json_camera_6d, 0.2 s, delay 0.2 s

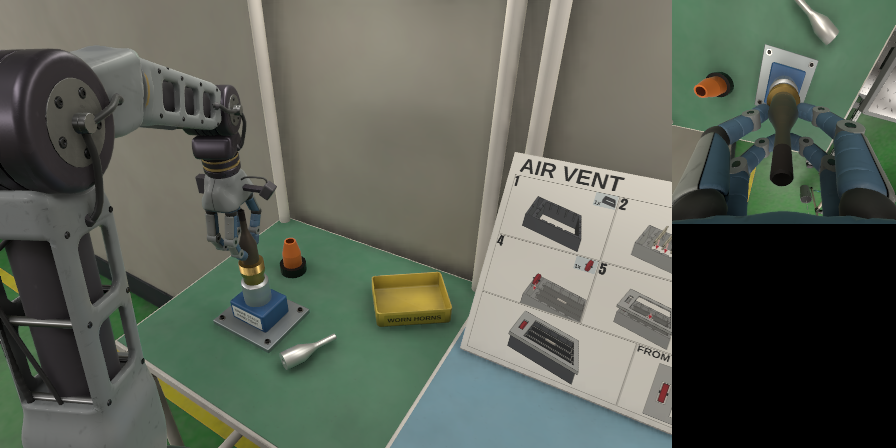R -175 36 874, 6 83 56, -31 55 -78, 26, tips 18 -21 147, 18 21 147, -18 5 142, -18 -6 142. Camera 684, -6 -83 -55
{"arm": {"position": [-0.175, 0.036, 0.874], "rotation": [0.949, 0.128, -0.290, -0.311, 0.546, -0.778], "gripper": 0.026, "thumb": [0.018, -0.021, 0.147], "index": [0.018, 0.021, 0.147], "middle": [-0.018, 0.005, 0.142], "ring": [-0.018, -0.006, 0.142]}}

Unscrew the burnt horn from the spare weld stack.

{"arm": {"position": [-0.175, 0.036, 0.875], "rotation": [0.931, 0.155, -0.331, -0.361, 0.537, -0.763], "gripper": 0.028, "thumb": [0.018, -0.022, 0.147], "index": [0.018, 0.022, 0.147], "middle": [-0.018, 0.006, 0.142], "ring": [-0.018, -0.007, 0.142]}}
